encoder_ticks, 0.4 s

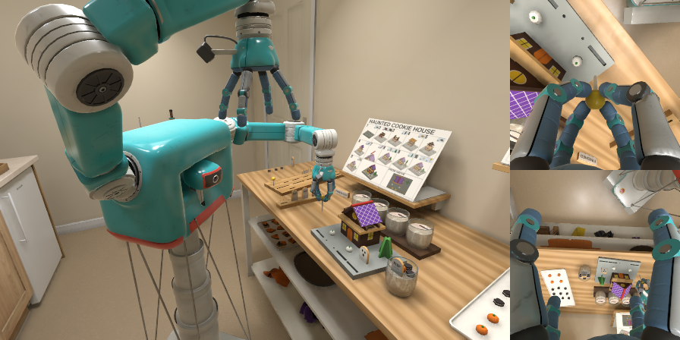R joints 131 61 -81 87 -48 111 151, 372 -194 531, 0 0 -100, 0 100 0, 126, tips 0 -73 123, 72 0 123, 0 72 123, -72 0 123. L joints 67 56 -57 106 -96 95 -76, 450 235 171, 1 -1 -100, -74 -67 0, 17, tips 0 15 123, 14 0 123, 0 -16 123, -16 0 122. Torso joints 464. Base. Camera 549 -662 598, -35 88 -33, 93 35 -5
3539,2747,1123,3040,1504,3309,3765,126,0,-73,123,72,0,123,0,72,123,-72,0,123,2807,2689,1399,3257,959,3134,1181,17,0,15,123,14,0,123,0,-16,123,-16,0,122,464,0,0,2048

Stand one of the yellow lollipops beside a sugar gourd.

3539,2747,1123,3040,1504,3309,3766,126,0,-73,123,72,0,123,0,72,123,-72,0,123,2783,2575,1332,3142,870,3065,1113,2,0,11,121,7,0,120,0,-10,120,-10,0,120,464,0,0,2048
